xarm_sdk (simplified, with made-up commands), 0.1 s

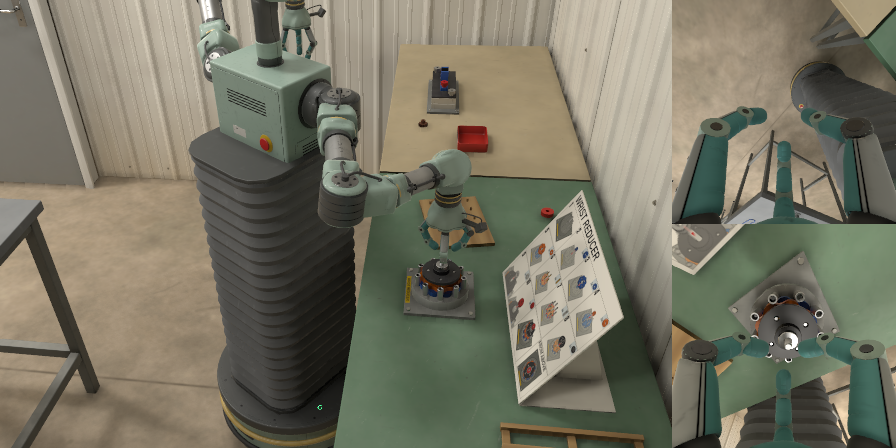R 44 -540 988, 0 -1 -100, -88 47 0, 36, tips 0 -27 132, 22 12 132, -23 12 132. L 354 251 1196, 0 0 -100, 23 -97 0, 45, tips 0 31 147, 27 -15 147, -27 -15 147. Base. Camera -998 -1204 1965, 58 57 -59, 68 -73 -4
right.set_servo_cartesian([44.4, -539.6, 987.9, -179.8, -0.3, -118.0])
right.set_gripper_position(215)
right.move_thumb(0.0, -26.6, 132.0)
right.move_index(22.5, 12.5, 132.1)
right.move_middle(-22.6, 12.4, 132.0)
left.set_servo_cartesian([354.2, 250.5, 1195.6, 179.9, -0.1, 13.0])
left.set_gripper_position(272)
left.move_thumb(0.0, 30.7, 146.9)
left.move_index(26.6, -15.4, 147.1)
left.move_middle(-26.7, -15.2, 146.9)
base.move(0.0, 0.0, 0.0)

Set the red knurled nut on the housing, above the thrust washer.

right.set_servo_cartesian([87.5, -541.9, 995.1, -179.9, -0.3, -113.9])
right.set_gripper_position(267)
right.move_thumb(0.0, -30.6, 132.0)
right.move_index(26.1, 15.5, 132.1)
right.move_middle(-26.8, 15.0, 132.0)
left.set_servo_cartesian([354.4, 250.6, 1195.6, 179.9, -0.1, 13.0])
left.set_gripper_position(271)
left.move_thumb(0.0, 30.8, 146.9)
left.move_index(26.7, -15.6, 147.1)
left.move_middle(-26.8, -14.6, 146.8)
